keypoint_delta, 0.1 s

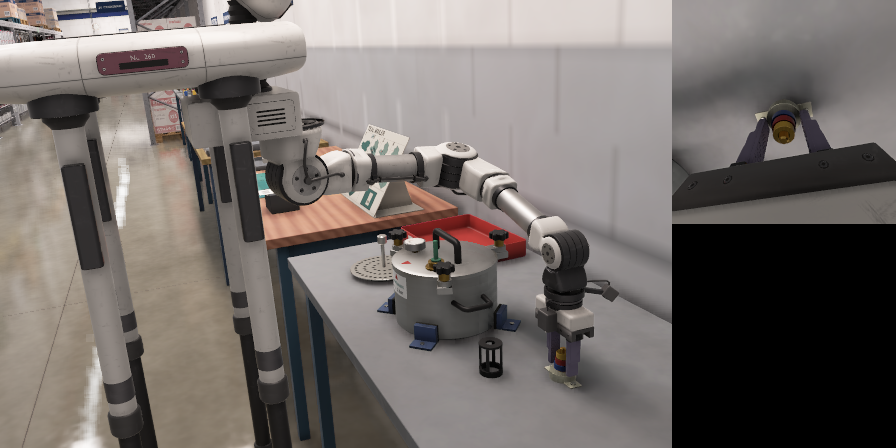R 370 629 1067, 0 100 0, 29 0 -96, 44. Base. Camera 660, -3 29 96, 100 9 0

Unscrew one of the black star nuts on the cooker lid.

R500496500 B500500500
